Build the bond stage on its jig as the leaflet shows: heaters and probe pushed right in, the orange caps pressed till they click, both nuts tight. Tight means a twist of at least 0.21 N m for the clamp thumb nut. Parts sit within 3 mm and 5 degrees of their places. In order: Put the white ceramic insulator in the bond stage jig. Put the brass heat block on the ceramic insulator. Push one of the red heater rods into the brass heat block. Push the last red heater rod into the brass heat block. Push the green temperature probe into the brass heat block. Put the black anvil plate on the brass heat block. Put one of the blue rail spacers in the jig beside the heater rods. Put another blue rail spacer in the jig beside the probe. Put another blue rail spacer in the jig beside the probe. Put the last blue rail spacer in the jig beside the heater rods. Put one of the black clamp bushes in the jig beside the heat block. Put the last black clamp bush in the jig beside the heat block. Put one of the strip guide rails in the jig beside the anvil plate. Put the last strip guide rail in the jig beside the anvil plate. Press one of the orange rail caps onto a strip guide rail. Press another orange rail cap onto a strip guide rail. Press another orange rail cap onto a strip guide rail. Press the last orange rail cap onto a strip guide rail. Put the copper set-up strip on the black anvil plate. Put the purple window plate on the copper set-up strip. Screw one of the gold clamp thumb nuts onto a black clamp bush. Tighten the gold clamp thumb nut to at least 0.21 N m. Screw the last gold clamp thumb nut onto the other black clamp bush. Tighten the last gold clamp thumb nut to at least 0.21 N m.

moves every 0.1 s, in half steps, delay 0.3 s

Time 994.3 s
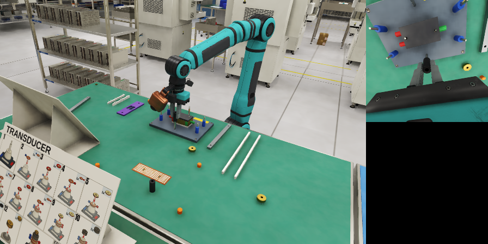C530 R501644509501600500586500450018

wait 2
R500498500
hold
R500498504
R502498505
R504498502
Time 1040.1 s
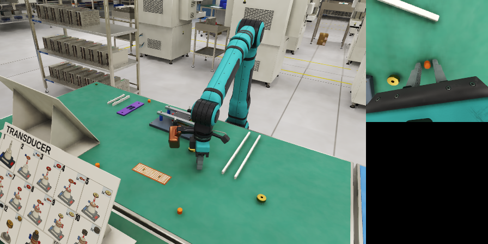C530 R527664449500600500500500400030

hold
R501488503
R501472503
R502442510
R502408523
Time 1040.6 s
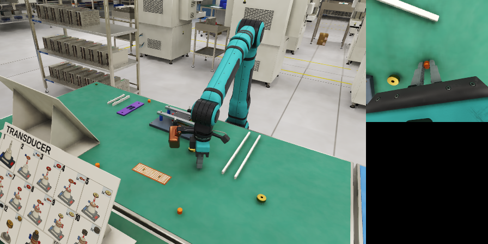C530 R527664449500600500500500400015

R503390553
R500386589
R500404625
R500432652
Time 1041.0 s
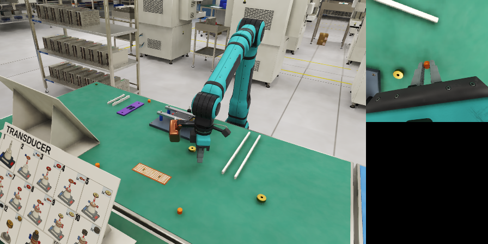C530 R527653451500600500500500400015

R503460669
R503482678
R502498675
R501508664
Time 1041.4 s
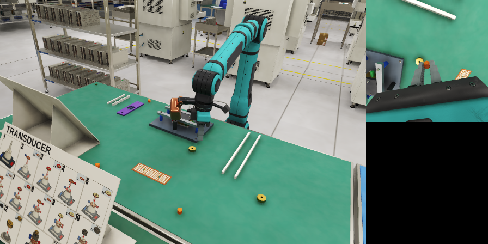C530 R527641471500600499500499400015

R501516637
R502520599
R502520563
R501518534
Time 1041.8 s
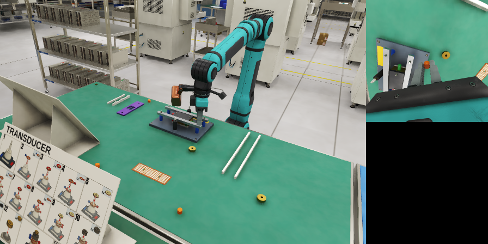C530 R527641496500600499500499400015

hold
hold
hold
R501500503
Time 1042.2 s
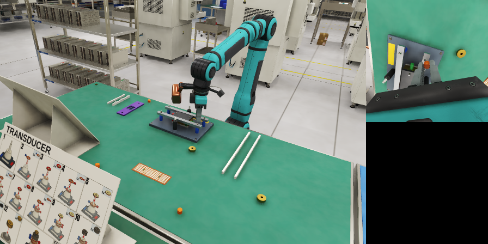C530 R527644503500600500500500400015

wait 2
R501500503
R501502503
R499506502
R499508502
R499512502
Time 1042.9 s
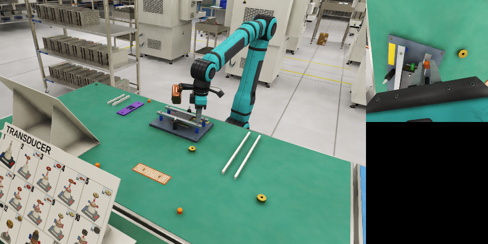C530 R527645504500600500500500400015

R502512501
R502514501
R502514501
R501514503
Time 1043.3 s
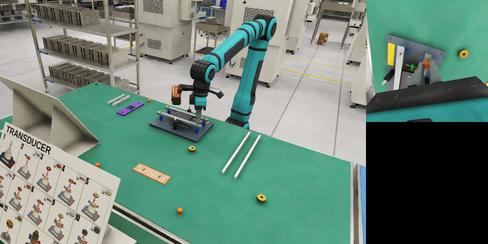C530 R527646504500600500500500400015

R501514503
R501514503
R502510501
hold
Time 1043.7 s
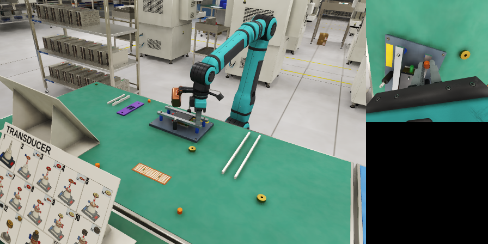C530 R527649504500600500500500400015

R500504500
R500498500
hold
hold
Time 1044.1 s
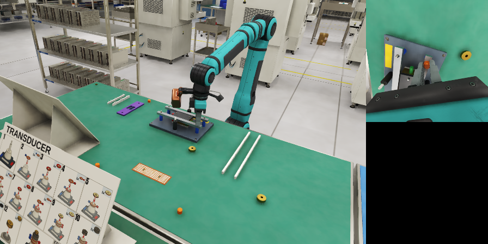C530 R527649504500600500500500400015

hold
R501498503
hold
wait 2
R502498501500500500514
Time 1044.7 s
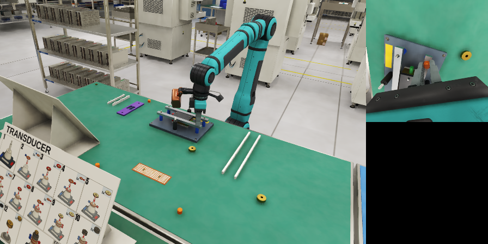C530 R527649504500600500500500400015

hold
hold
hold
R499492502
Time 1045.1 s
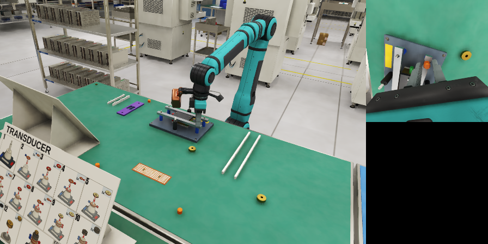C530 R527649504500600500500500400029

R499476502
R496460507
R483448525500504500500
R462446550500506500500
R432452587500512500500
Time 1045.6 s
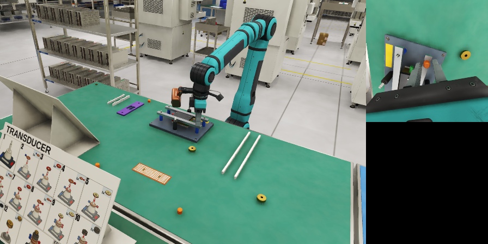C530 R527647504500600500500500400029

R411464617500518500500
R396474638500524500500
R389482648502526501500
R384490652501530503500
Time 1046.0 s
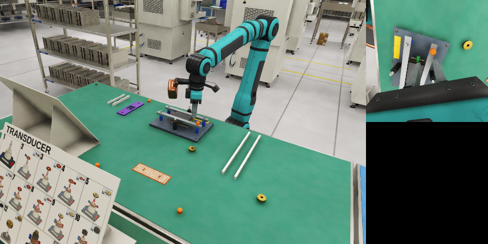C530 R519640514501600500495500400029

R383494654501532503500
R383498654502532501500
R382500656504532502500
R382502656504532502500
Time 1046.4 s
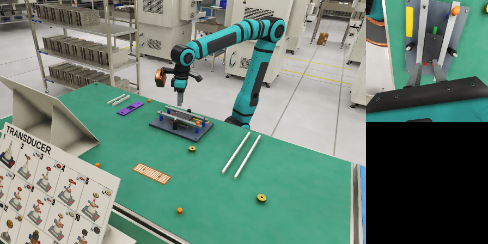C530 R502638535501600499480499402029

R381508655504532502500
R383516654504530502500
R386530649502528501500
R397548636502524501500
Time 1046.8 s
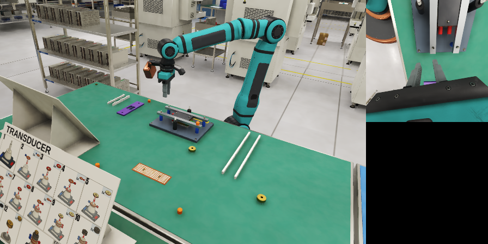C530 R484638558501600499464499407029

R413564617502518501500
R439566583
R465558552
R485540526
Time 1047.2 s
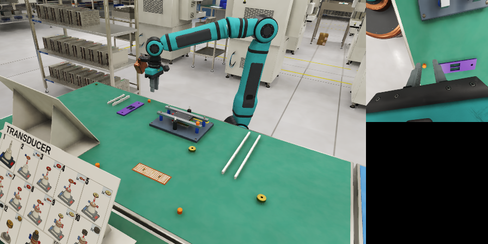C530 R468644579501600499452499412029

R495524511
hold
hold
hold
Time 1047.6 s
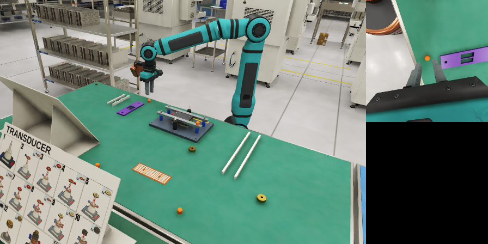C530 R463652585500600499450500413029

hold
hold
R502516501
R500534500
R500550500
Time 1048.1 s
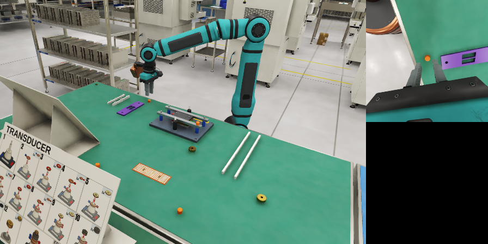C530 R463653585500600500450500413029

R500552500
R502546501
R502536501
R502524501
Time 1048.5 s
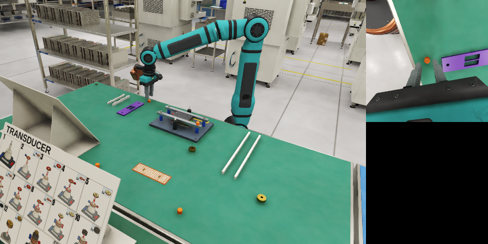C530 R463659585500600500450500413029

hold
hold
hold
hold
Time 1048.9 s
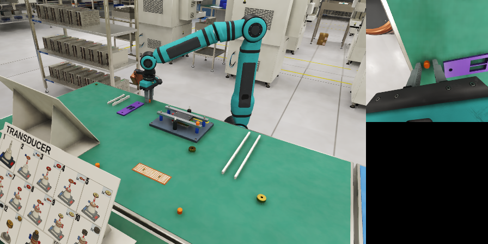C530 R463664585500600500450500413029

R502498501500500500471
hold
hold
hold
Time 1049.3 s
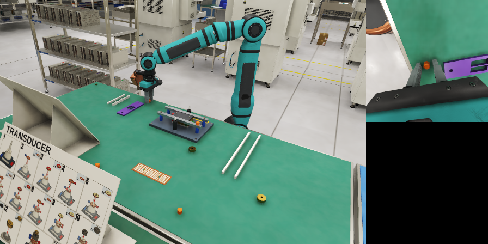C530 R463664585500600500450500413017

R501494503
R501482503
R504462500
R511428492500492500500
R520398478499482502500
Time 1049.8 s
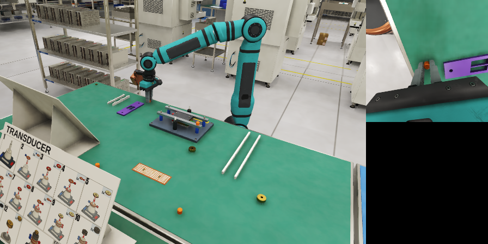C530 R463663585500600500450500413015

R536386455500470500500
R555392429500462500500
R576416401500454500500
R592442383500450500500
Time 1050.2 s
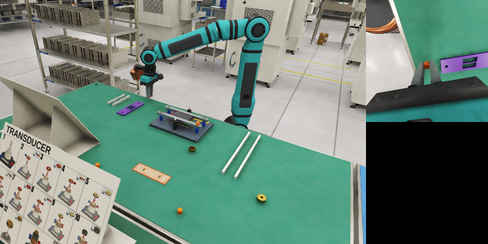C530 R465651582500600500457500410015

R600468371498448499500
R603488368498452499500
R597504376498460499500
R586512391498470499500
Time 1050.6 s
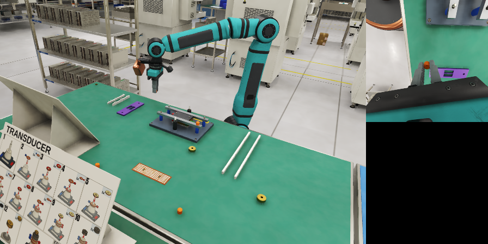C530 R477641566499600501480501402015

R565518418
R545520444
R526518470
R514514485498498499500
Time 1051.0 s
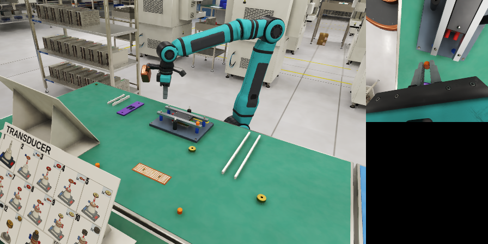C530 R490642549500600501498501400015

R505508494
hold
hold
hold
